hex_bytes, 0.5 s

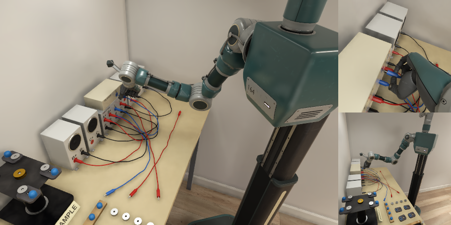R -200 631 939, -41 91 -4, 37 21 91, 2, tips 18 34 106, 19 58 107, 7 45 63, -10 43 56, -22 42 51. Base. Camera 776, 3 60 80, 100 -4 0

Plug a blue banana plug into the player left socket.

82A7FB811800800800FFF800800800800800800800800800800800800800800800800800800
